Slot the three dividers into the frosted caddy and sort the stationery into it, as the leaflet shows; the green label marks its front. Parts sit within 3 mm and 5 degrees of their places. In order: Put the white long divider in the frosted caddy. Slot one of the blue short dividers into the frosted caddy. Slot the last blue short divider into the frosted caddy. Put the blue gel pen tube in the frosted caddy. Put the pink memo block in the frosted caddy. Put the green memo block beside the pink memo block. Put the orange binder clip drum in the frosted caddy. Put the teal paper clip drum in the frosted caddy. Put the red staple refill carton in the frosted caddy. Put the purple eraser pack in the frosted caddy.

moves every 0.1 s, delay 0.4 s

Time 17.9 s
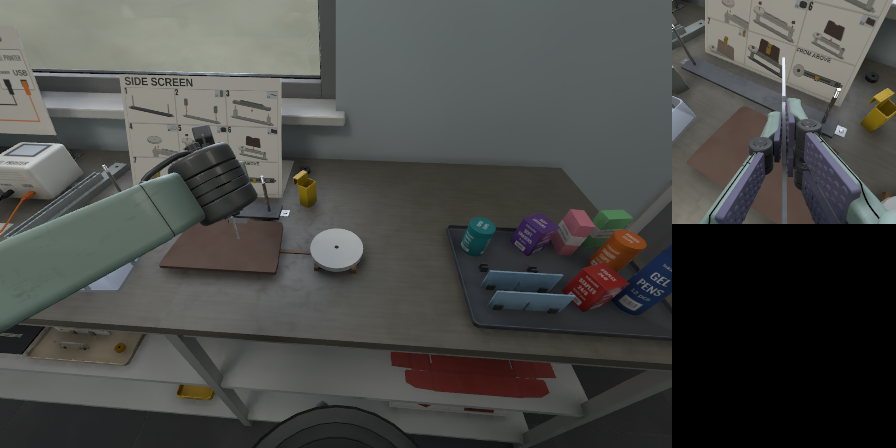C544 R444582360464557574590499544002e415549241 E500544

R454501495500480500500
R456501494500481500500
R456500494500481500500e502494509
R455500493500481500500e502494511
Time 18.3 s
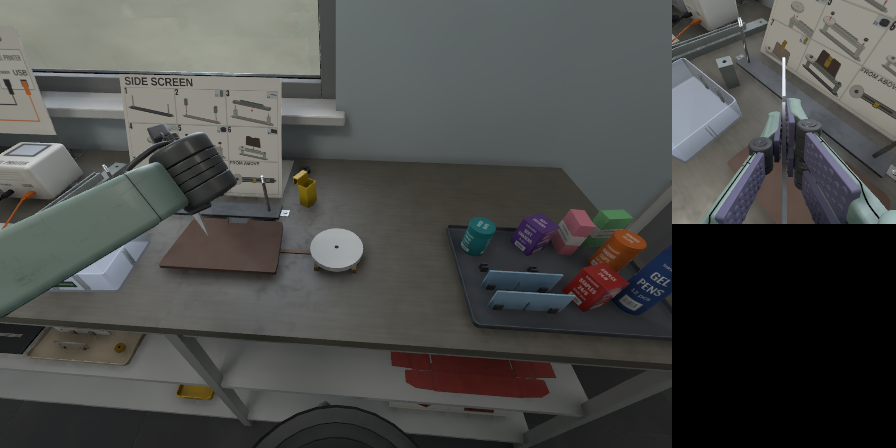C544 R425582359445557561574500567002e415550243 E500544

R454500493500481500500
R455502493500481501500
R456504492500481501500
R455506492500480500500
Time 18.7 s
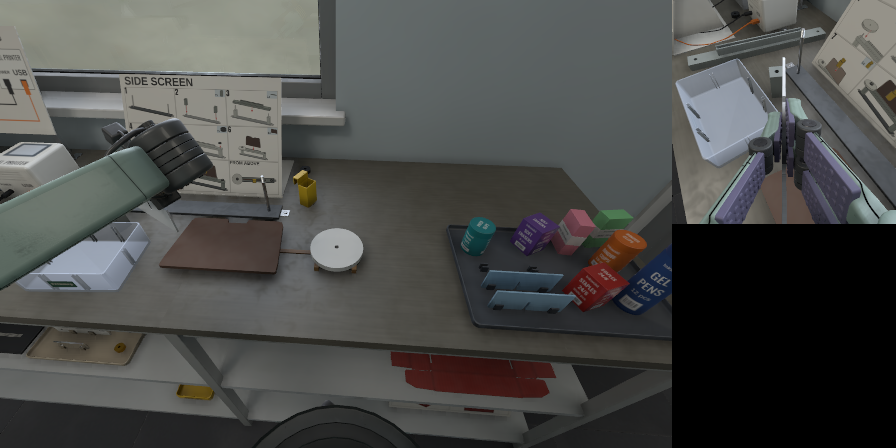C544 R403583356429557541549499587002e415548247 E500544

R455510492500481500500
R457518495500485500500
R462524496500489501500
R475524498500494501500
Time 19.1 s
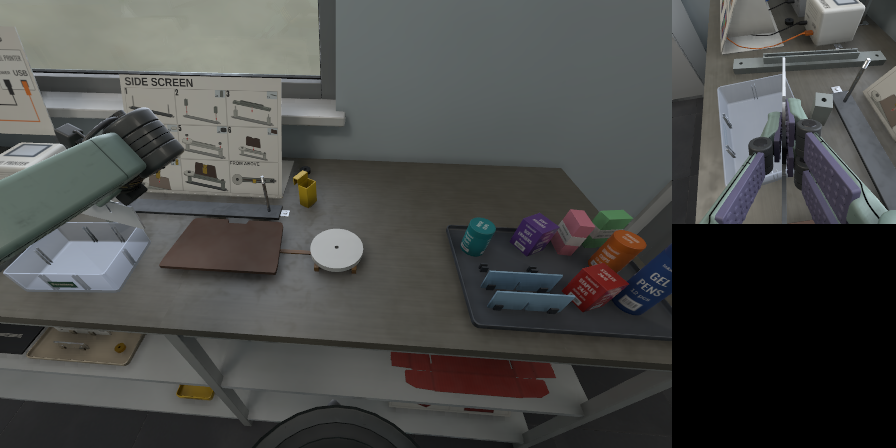C544 R384584353420557519523499597002e415549254 E500544

R488520500
R497511501500500500500
R500505500
hold
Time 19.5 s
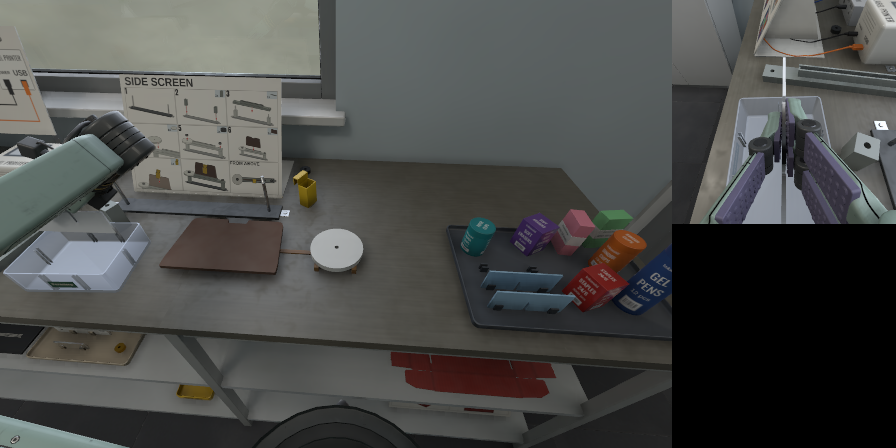C544 R368590350418557503503500600002e414553258 E500544

R501500500
hold
hold
hold
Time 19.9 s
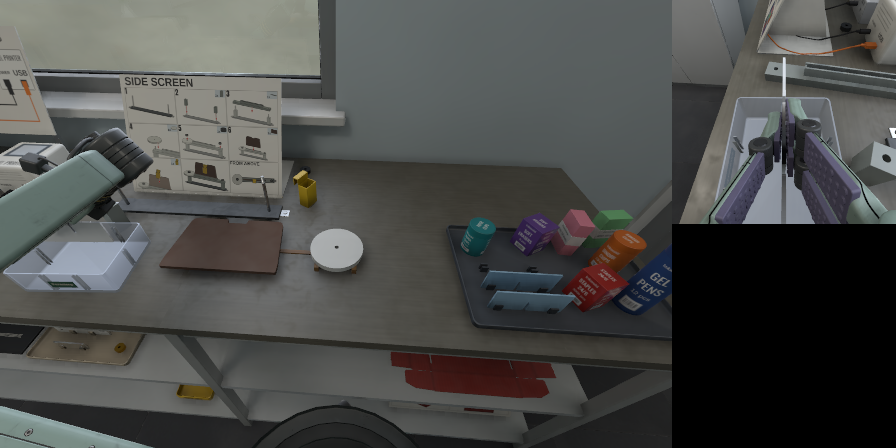C544 R365596350418557501501500600002e413556259 E500544

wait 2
R503501500
R506503500500499500500
R506506500
R503509500
R501510500
R500510500
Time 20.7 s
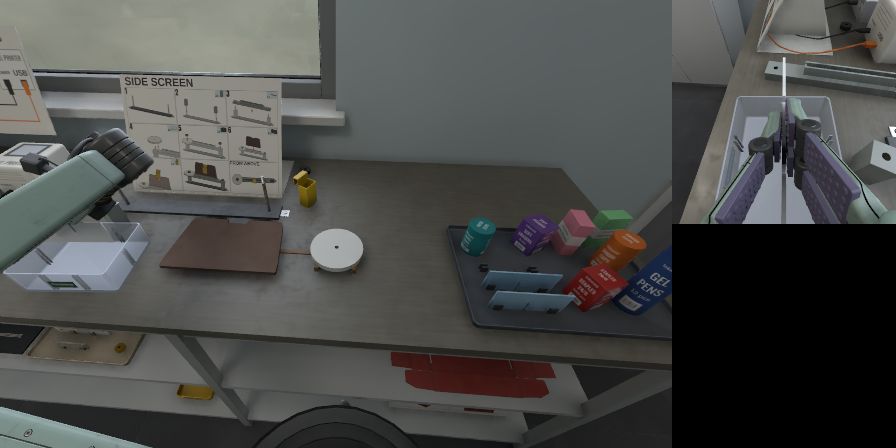C544 R366596350418557501501500600002e414556260 E500544

R500510500
R500511500
R500512501
R500513501
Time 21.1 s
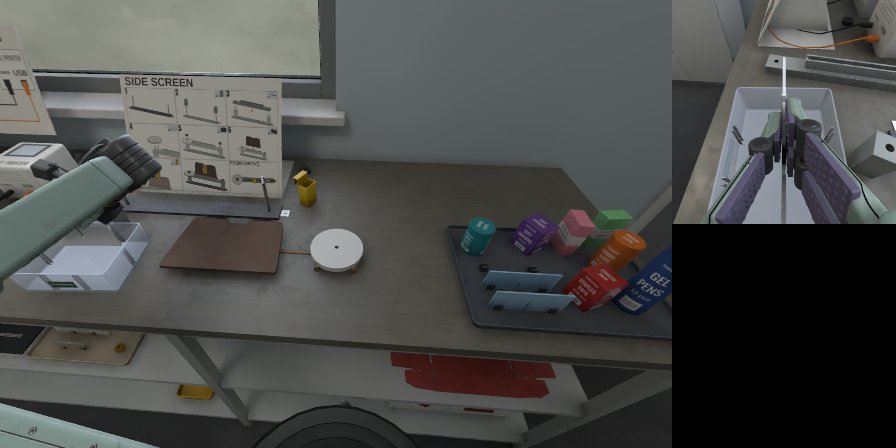C544 R367600350418557500500500600002e413558260 E500544

R500515500
R501516500
R500516500
R500515500
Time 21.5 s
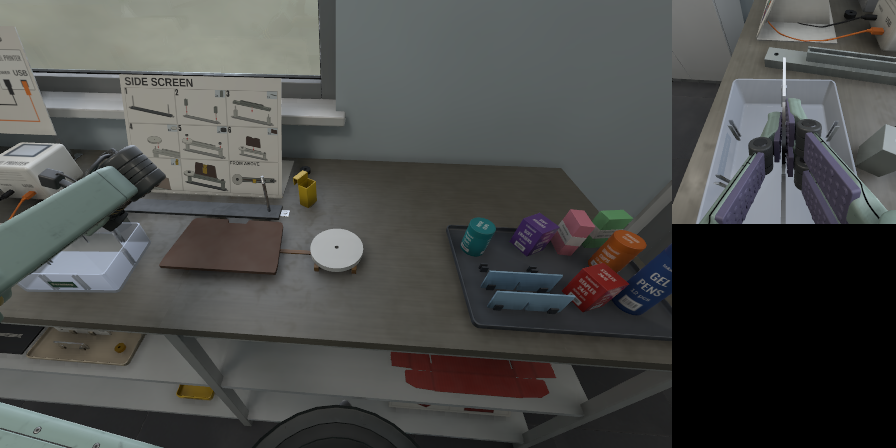C544 R367604350418557500500500600002e413560260 E500544

R500512500
R500507500
R500503500
hold
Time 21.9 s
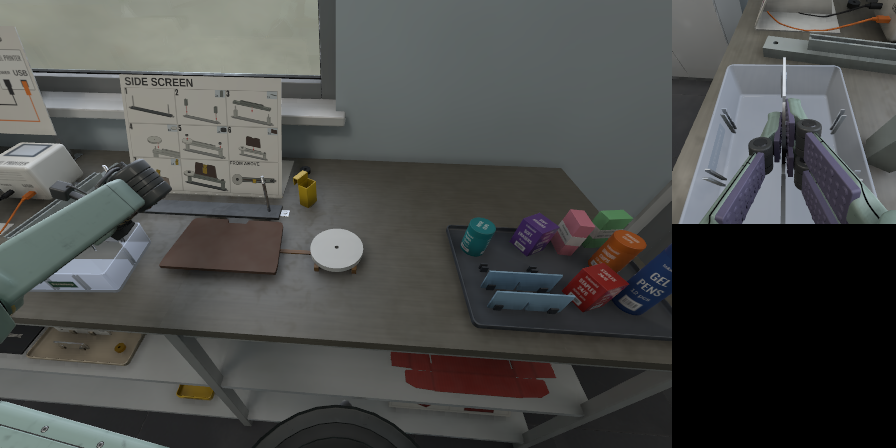C544 R367611350418557500500500600002e412564261 E500544

hold
hold
hold
hold
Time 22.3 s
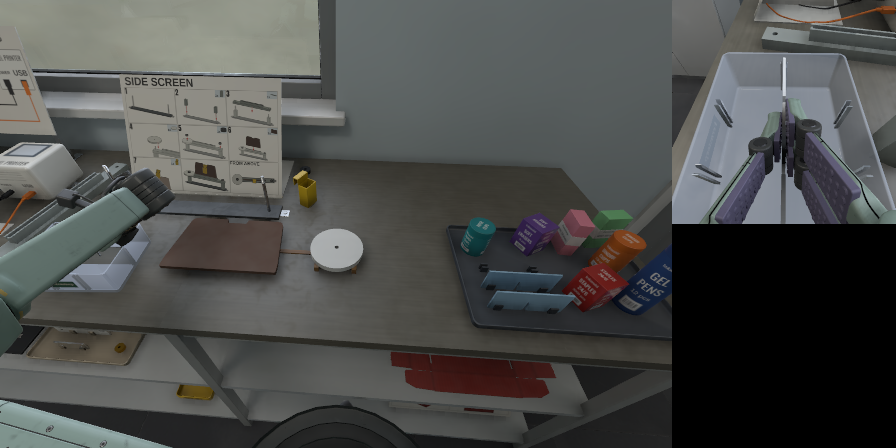C544 R367614350418557500500500600002e412565261 E500544

hold
hold
R500501500500500500510
R500501500500500500504
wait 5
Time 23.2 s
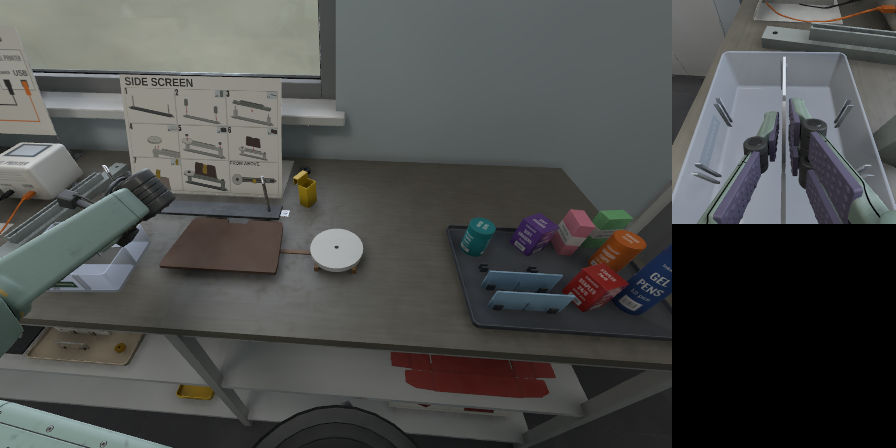C544 R367614350418557500500500600010e412565261 E500544

R500492500
R500484500
R501474499
R504467499
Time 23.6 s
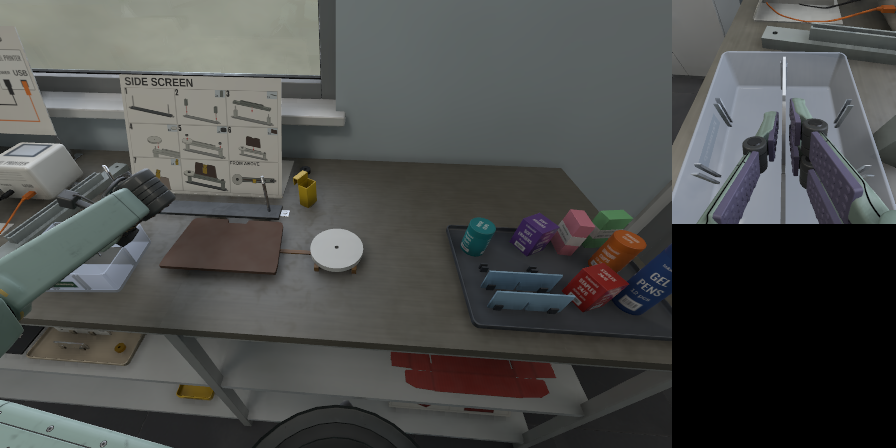C544 R367614350418557500500500600010e412565261 E500544

R518464500500502500500
R533469501500506500509
R542477504500511500500e504481489
R545485506500515499500
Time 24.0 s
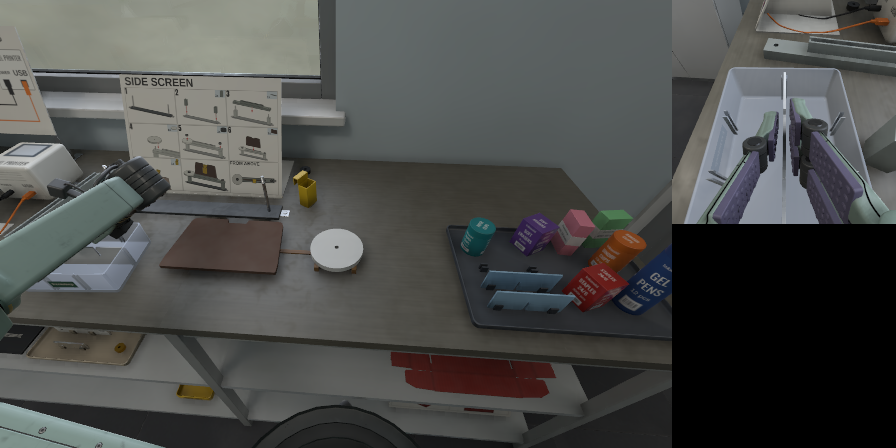C544 R367606350418557500500500600010e412562260 E500544

R544492508500518499500
R542496508499519500500
R542498508499519500500
R542499509500519499500
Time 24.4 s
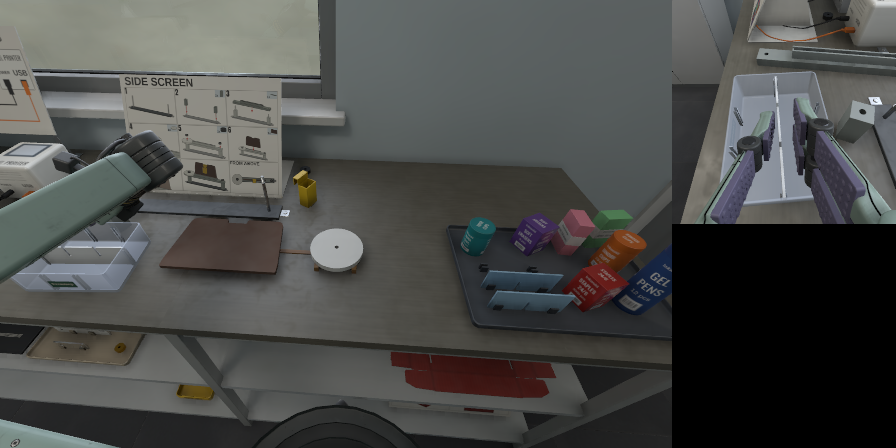C544 R384593352419557513515499599019e414552256 E500544

R542500508500519499500
R542500508500519499500
R543500508500519499500
R541500507500519499500
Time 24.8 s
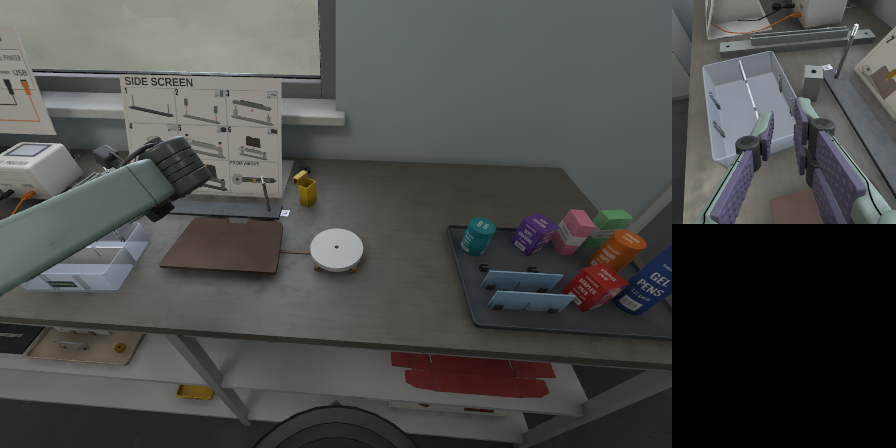C544 R400592355424557532539500592019e414551252 E500544

R542499506499520499500e500501491
R542499505499519500500e500500493
R543499505500519500500e499503494
R543500504500520499500e499505494
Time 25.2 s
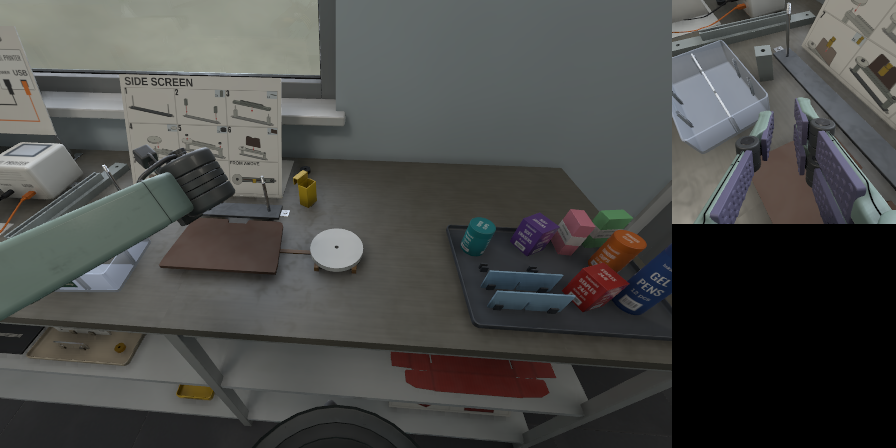C544 R418592358436558551562500578019e414552248 E500544

R541500504500519499500
R541499503500519500500
R542499503500519500500
R543499501499520499500
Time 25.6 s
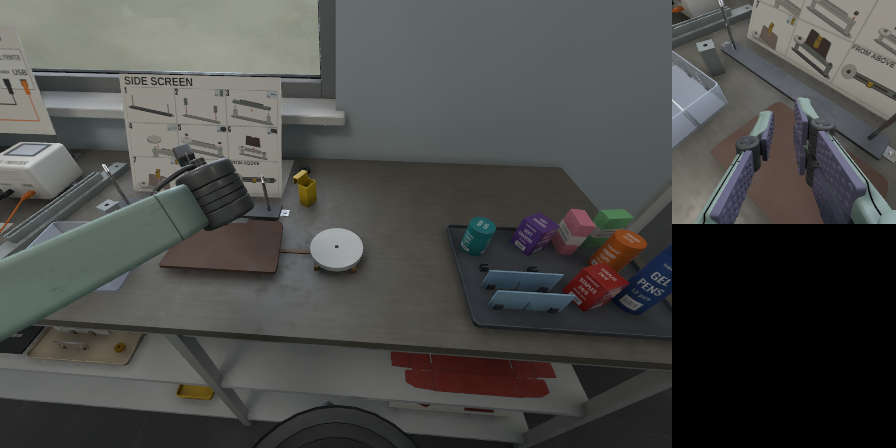C544 R436591360453558566581500558019e414552245 E500544

R543499501499520499500e499504501
R542500500500520500500e499504501
R542500499500519500500e499504504
R542499498500519499500e499505505
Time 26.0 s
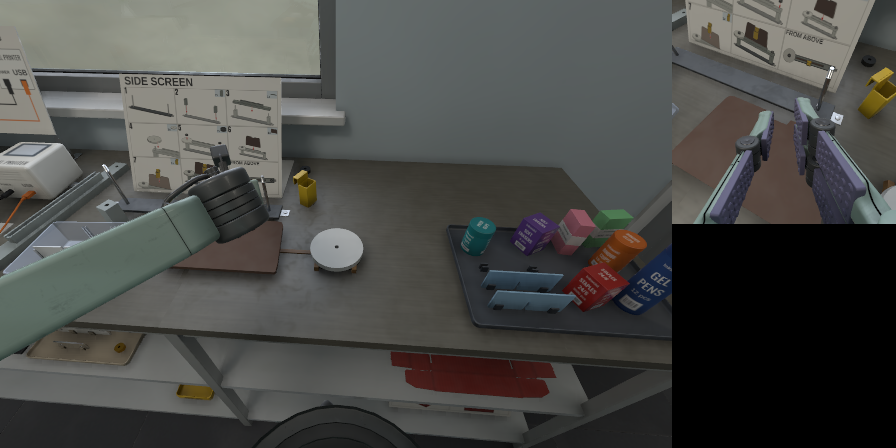C544 R456591361476559577595500530019e413555244 E500544

R542499498500519499500e499503506
R542499497499520500500
R542500496499520500500
R542499495500519500500
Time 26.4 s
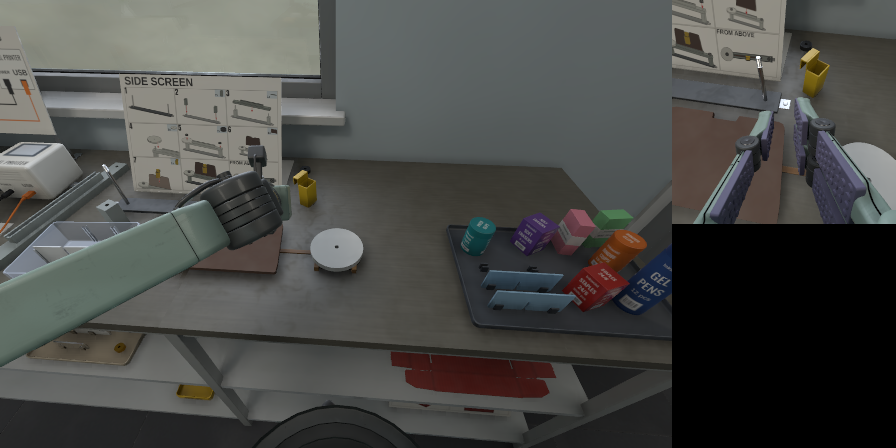C544 R473590361498559581600500503019e413557246 E500544

R541499494500519499500
R542499493500520500500
R541499493500519500500
R541499492499519500500e502500521
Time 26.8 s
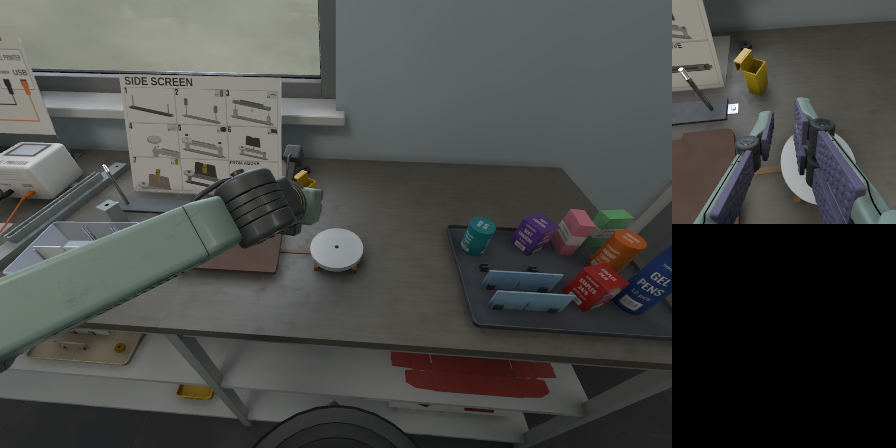C544 R489590360517560578598500478019e412557249 E500544

R540499492499519500500e503501523
R541500491500519500500e503504525
R542500490500520499500e504508528
R541499489500519500500
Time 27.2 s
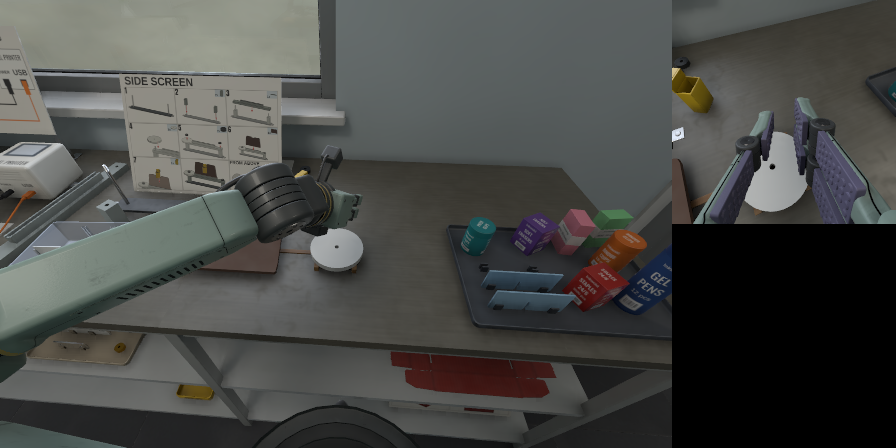C544 R509590356541560569586500449019e413559259 E500544

R541499488499519500500
R541500488499519500500
R541499488500520500500
R541499487500519500500
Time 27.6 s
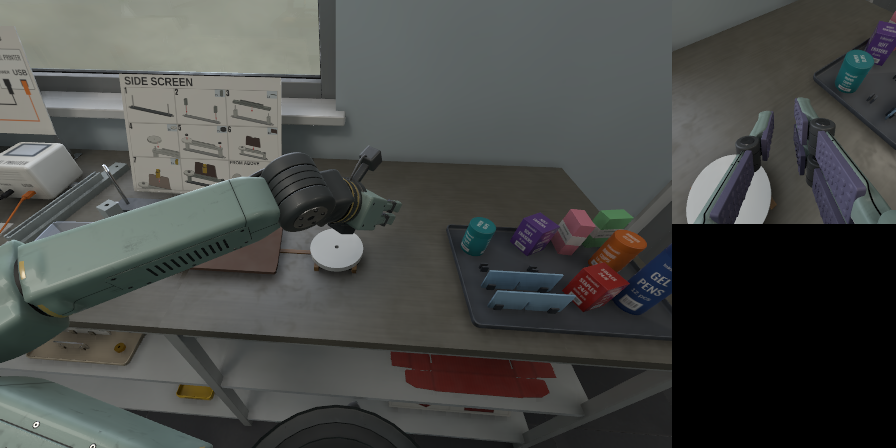C544 R524590353556560557571500429019e414560267 E500544

R541499486500519500500
R541500486500519500500
R540501487500519500500
R540503486500520500500
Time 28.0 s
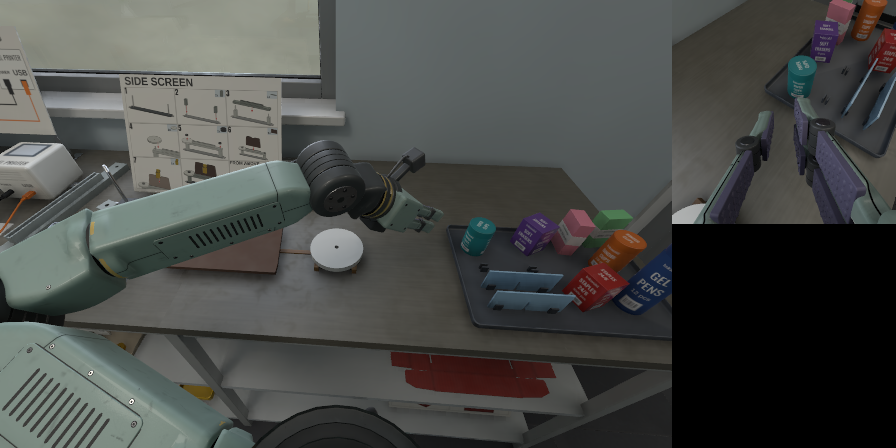C544 R544589347570561536546500411019e420564286 E500544

R540506485500519500500
R541509485500519500500
R540515487500516500500
R537522489500513500500
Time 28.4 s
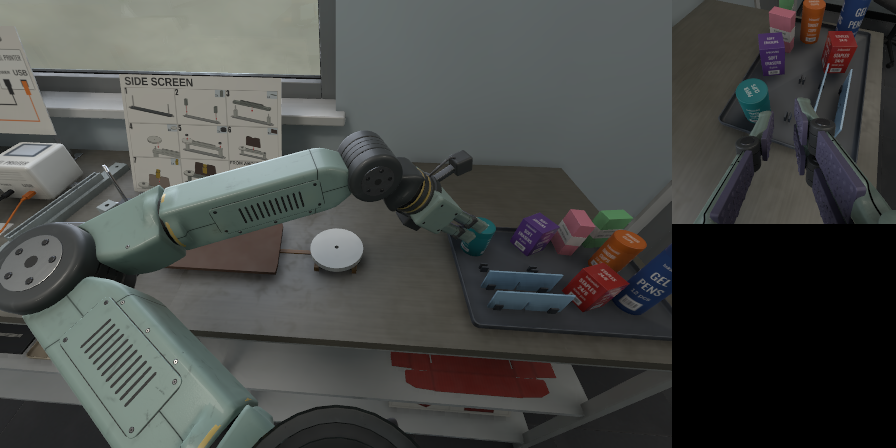C544 R561590342577561515519500402019e429569303 E500544

R524523494500507500500
R511518497
R502510500
hold
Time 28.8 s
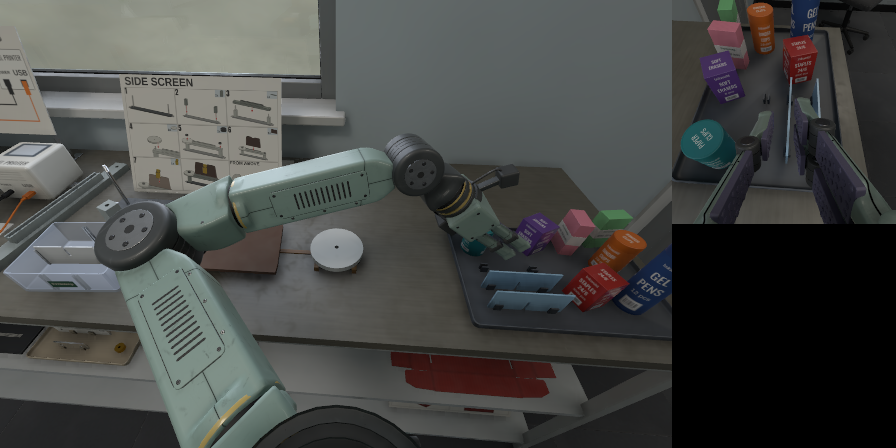C544 R578596336579562496495500400019e443574318 E500544

R499500501500500500500
R500500500
R501501500
R505506500
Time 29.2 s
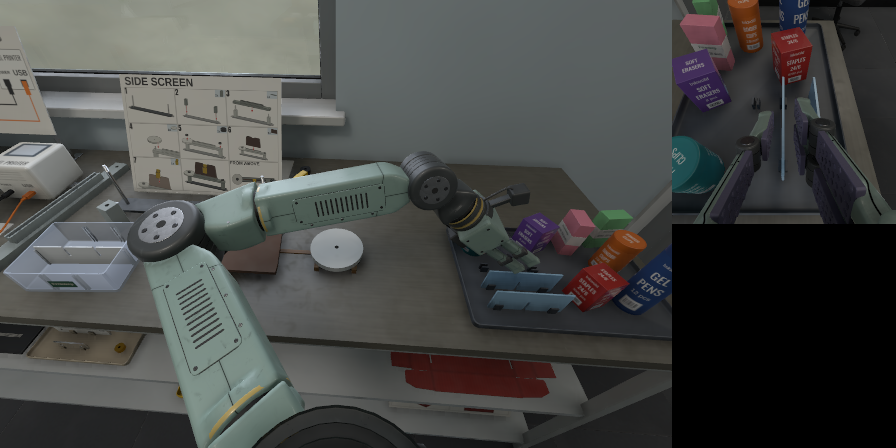C544 R581601335579562494493500400019e445577319 E500544

R508511500
R507520500
R505525499
R502522499
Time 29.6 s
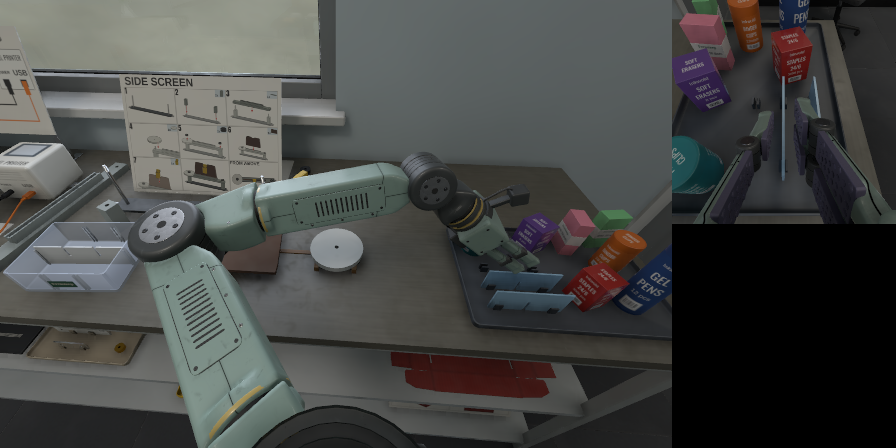C544 R581601335579562494493500400019e445577320 E500544

R500515500
hold
R500503500
R500500500
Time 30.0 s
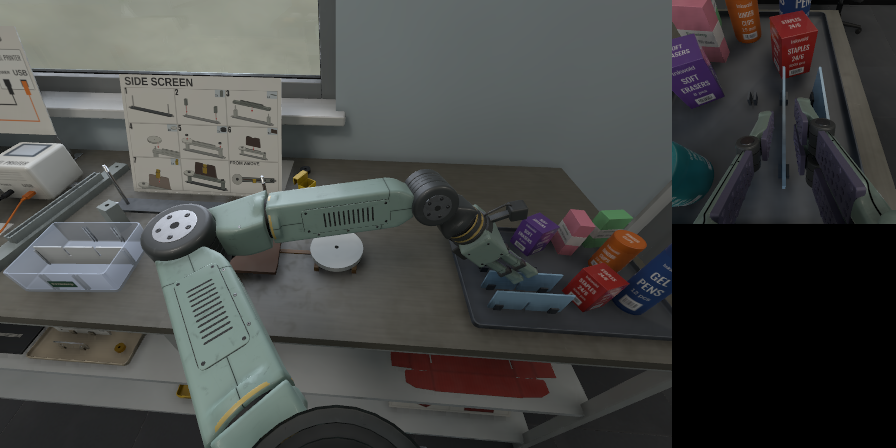C544 R584611335579562494493500400019e447580321 E500544

R500500500500500500481
hold
hold
hold
hold
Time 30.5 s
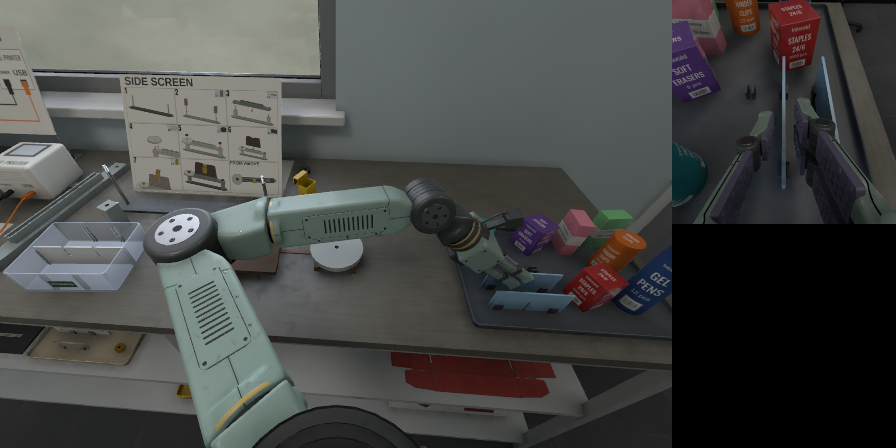C544 R584613335579562494493500400019e447581321 E500544

hold
hold
hold
hold
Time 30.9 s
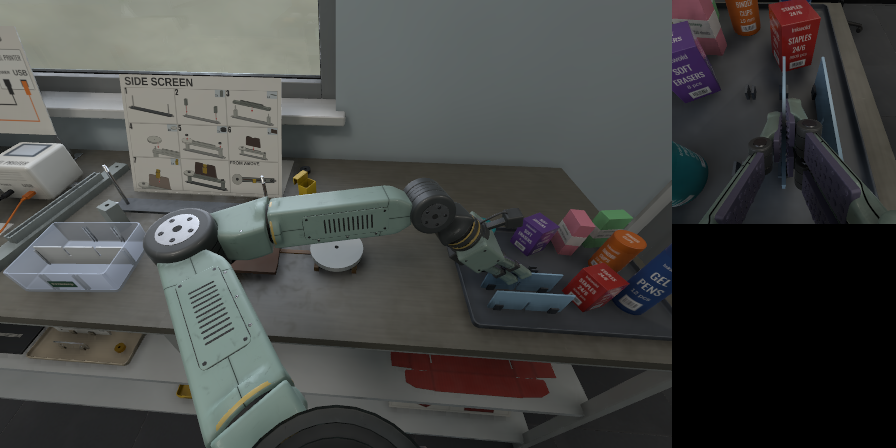C544 R584613335579562494493500400002e447581321 E500544

hold
R500493500
R500485500
R500472500
R499462500
R491457500500499500500
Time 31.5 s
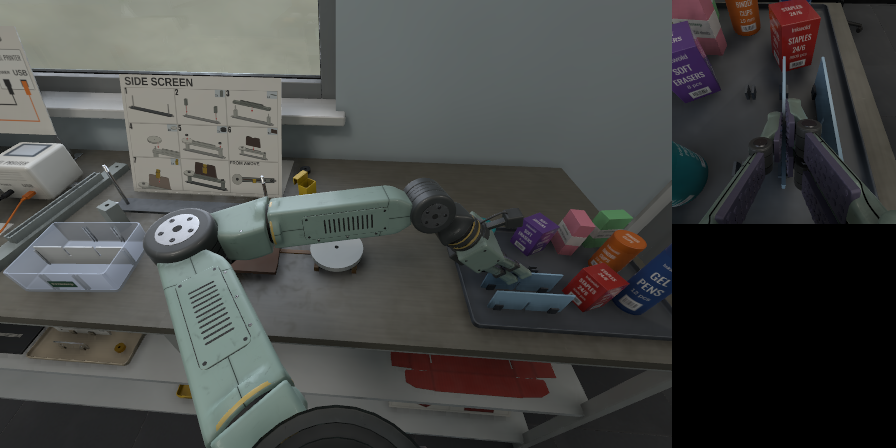C544 R584612335579562494493500400002e447581321 E500544

R480458501500497500500
R465468502500494500500
R454478502500492499500
R446487502500490499500
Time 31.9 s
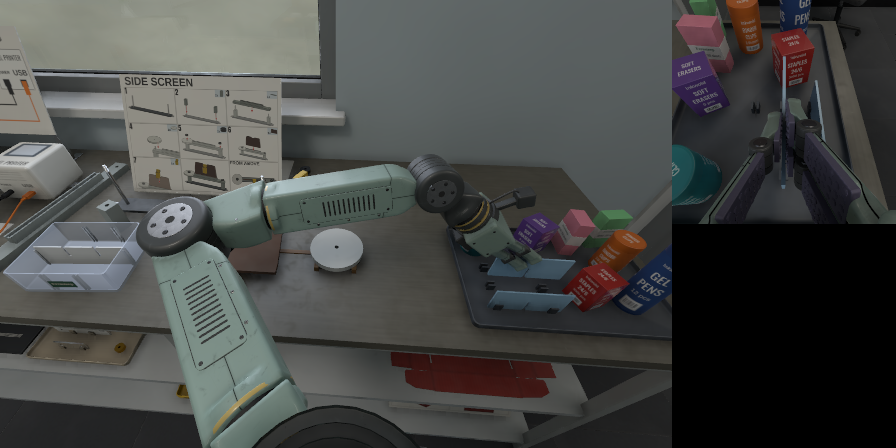C544 R583600335578562495493500400002e447576321 E500544

R445494503500489500500
R445497503499488501500
R445497503499488500500
R444497503500488500500
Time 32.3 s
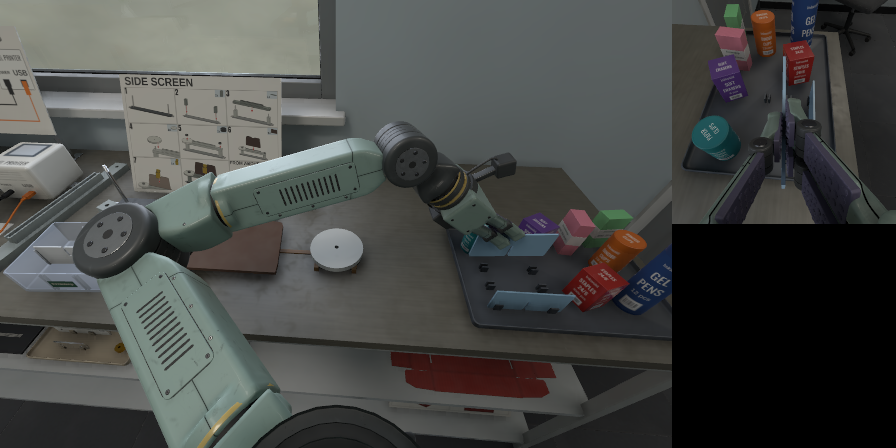C544 R567587336579561503503501400002e437571312 E500544

R444498503500489500500
R444498503499489500500
R444498503499488501500
R444498503500488501500
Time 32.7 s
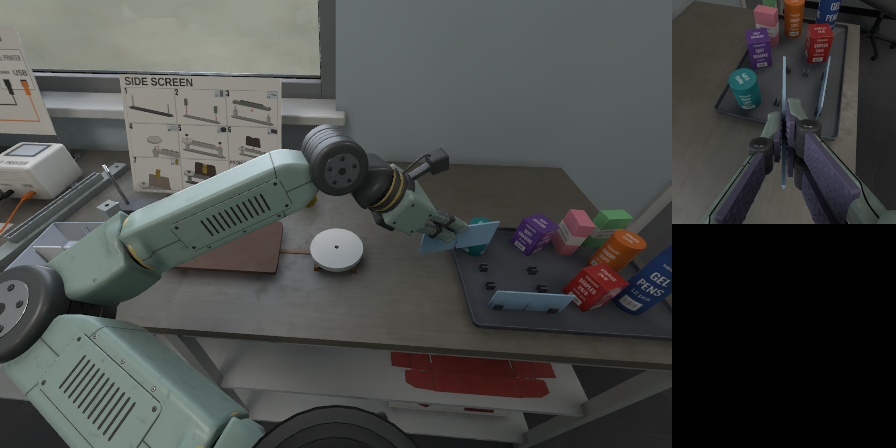C544 R544585337577561517521500402002e421574291 E500544

R444498503500488501500
R443498503500488500500
R443498503499488500500
R444498503499488500500
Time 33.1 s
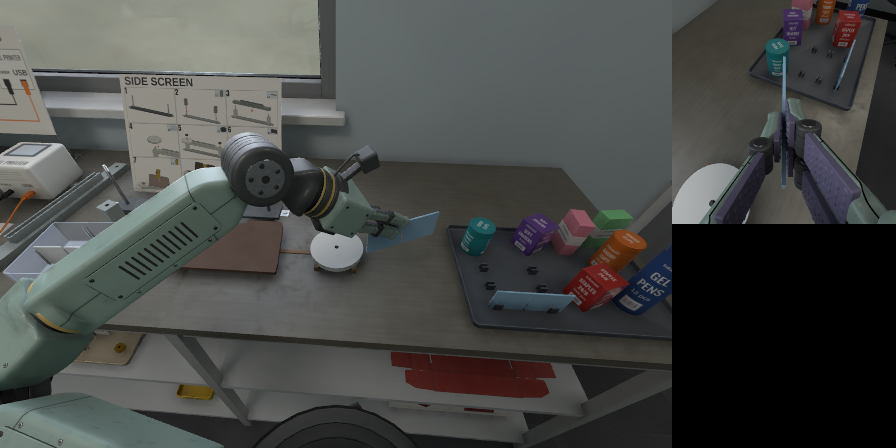C544 R517584338573561531539500408002e411582263 E500544

R444498504500488500500
R444498503500488501500
R443497503500488501500
R444497503500488500500
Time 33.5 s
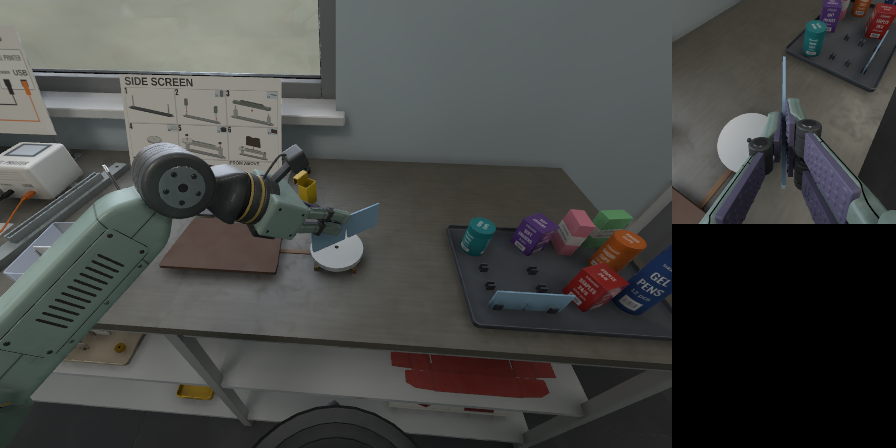C544 R493583339566561543555500416002e410588245 E500544

R443498504500488500500
R443498503500488500500e504497479
R444497503500487501500e503496482
R444497503500487501500e503496486
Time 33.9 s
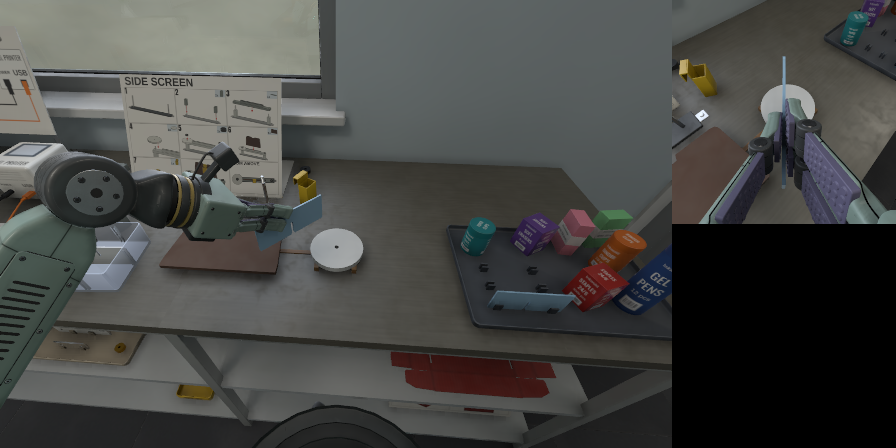C544 R469581340558561554568500427002e412591233 E500544

R445497503500488500500
R444497502500488500500
R442498502500487500500
R443497503500487501500
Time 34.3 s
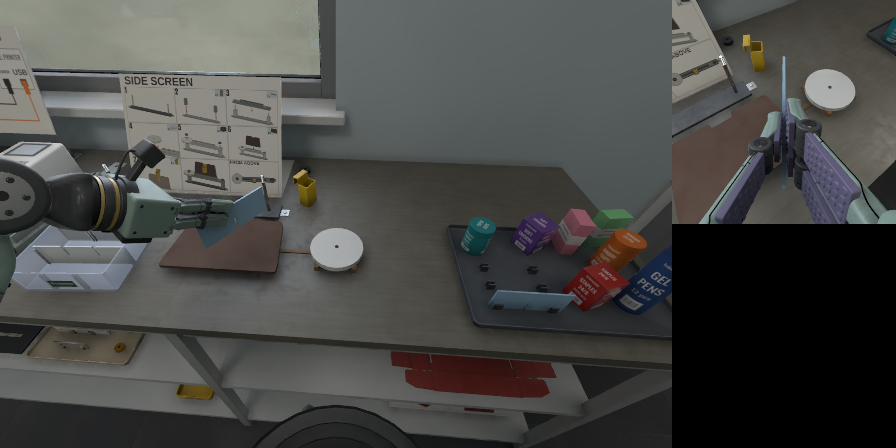C544 R448580341549561562579500439002e413590227 E500544

R444497503500488501500
R444498503500488500500
R443498503500487500500
R443499503500487501500
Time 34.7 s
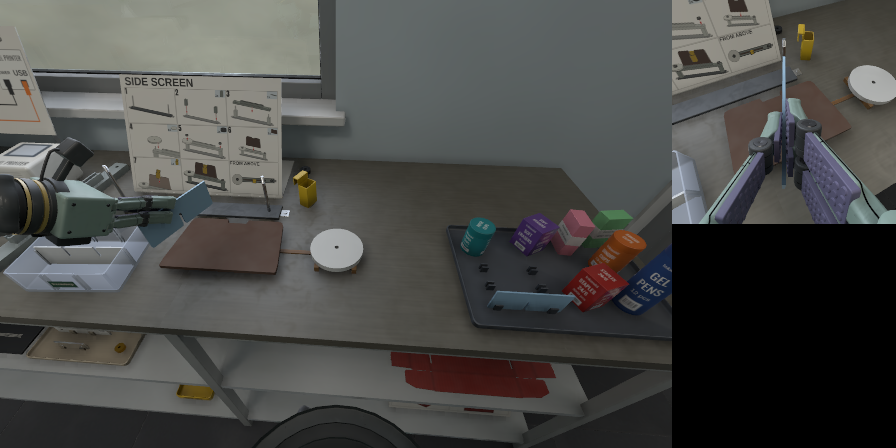C544 R422579342536561571589500455002e414589223 E500544

R444500503500487501500
R445503503500488501500
R444507503500487501500
R446512503500487500500
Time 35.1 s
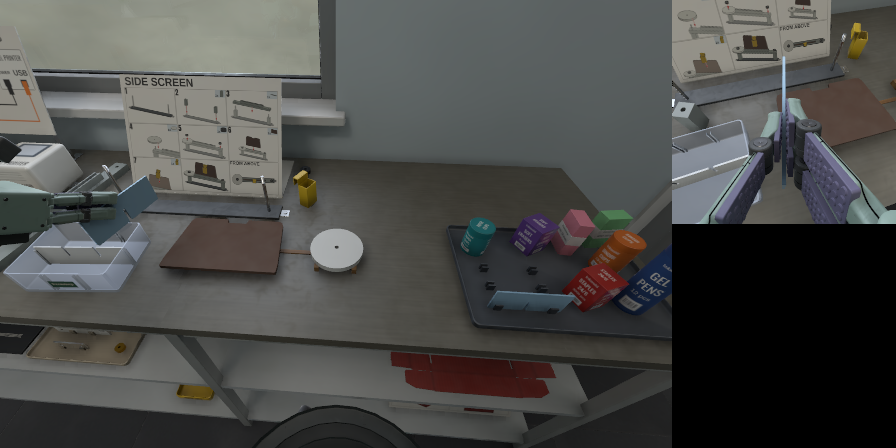C544 R397578343523561576596500471002e413586224 E500544

R449518502500488500500
R455527502500491501500
R466534502500493501500
R480531502
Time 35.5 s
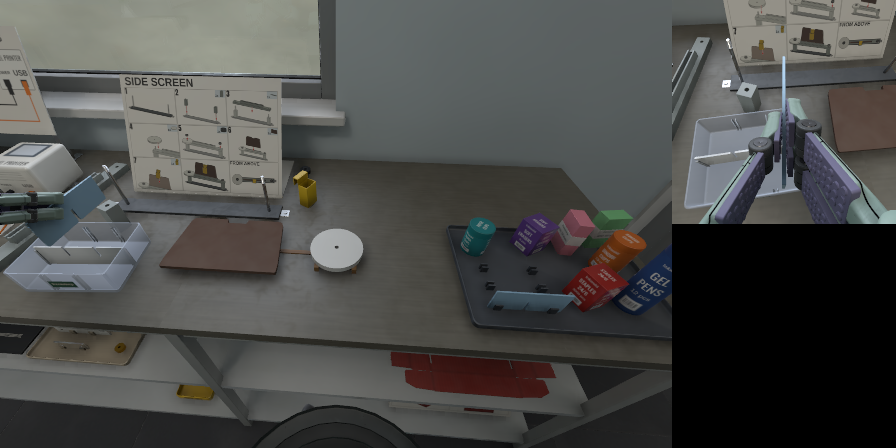C544 R374581344510562578599499488002e412584228 E500544

R492522501
R499511501
hold
hold
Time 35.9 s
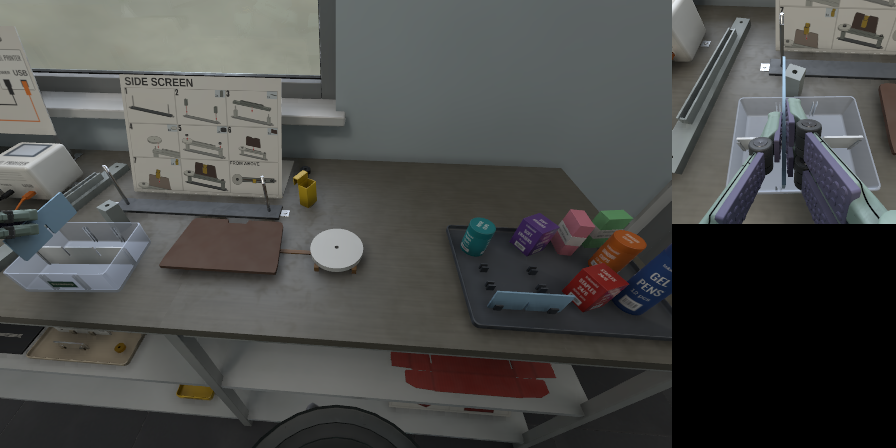C544 R360592344502562579600500498002e412587230 E500544

hold
R501504500500499500500
R501507500
R500509499
R500510500
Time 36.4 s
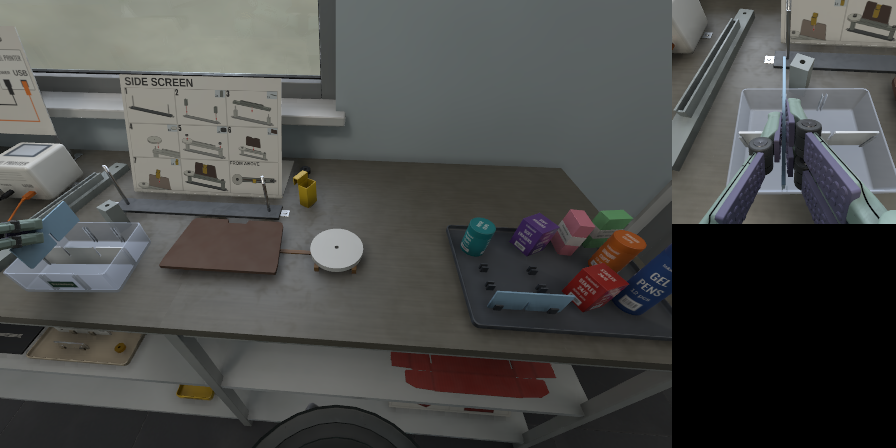C544 R359596344501562579600500499002e412590230 E500544

R500510500
R500510500
R500512500
R500515500
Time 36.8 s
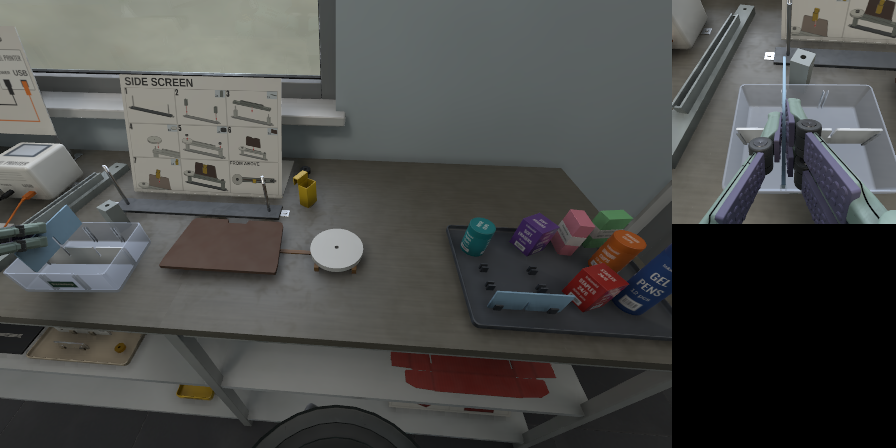C544 R359599344500562579600500500002e412592229 E500544

R500516500
R500515500
R500515500
R500515500
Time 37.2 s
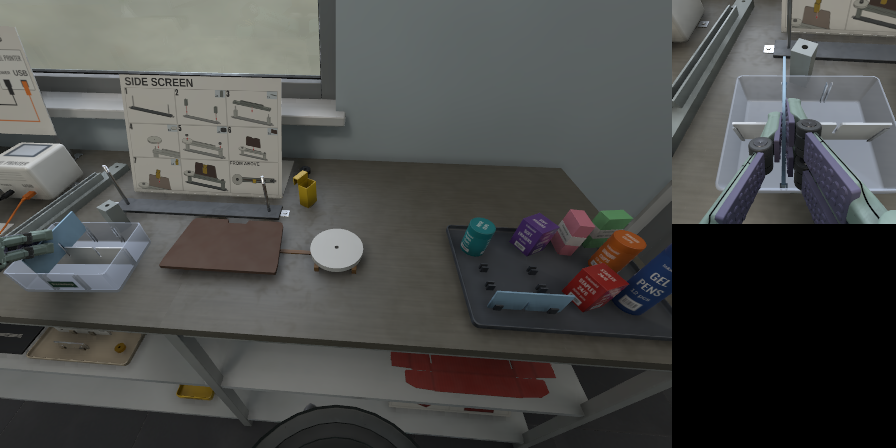C544 R359604344500562579600500499002e413594229 E500544

R500511500
R500507500
R500504500
hold
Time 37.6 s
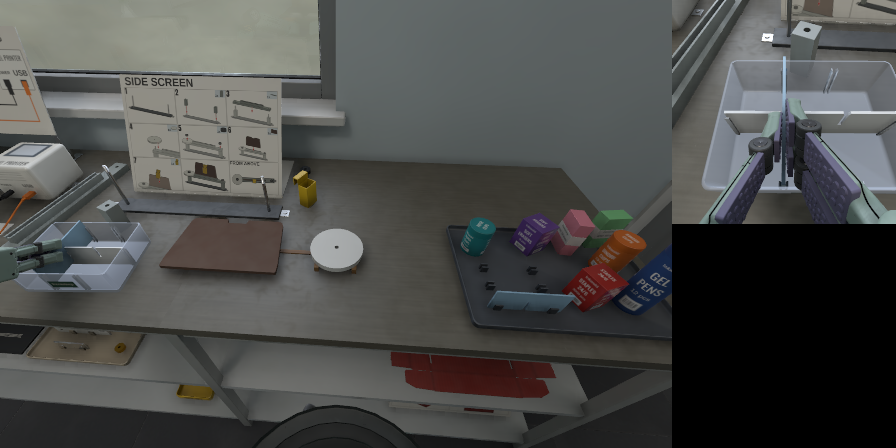C544 R359611344500562579600500499002e414599229 E500544

hold
R500501500500500500510
R500501500500500500504
hold
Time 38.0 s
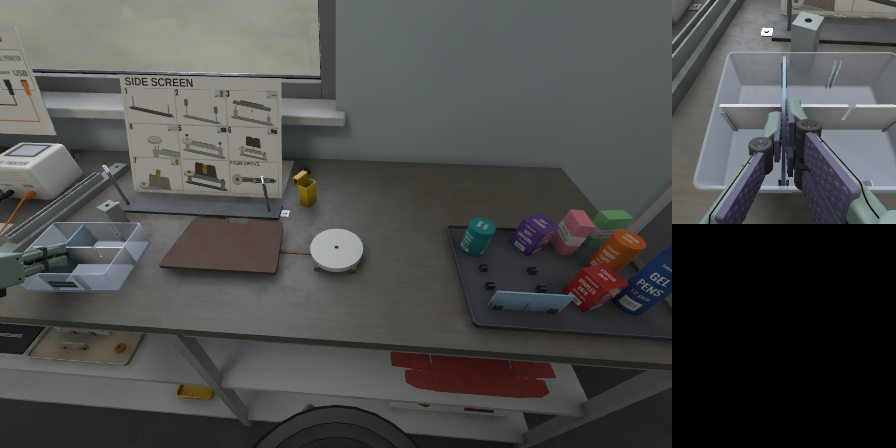C544 R359613344500562579600500499002e414600228 E500544

hold
hold
hold
hold
R500493500
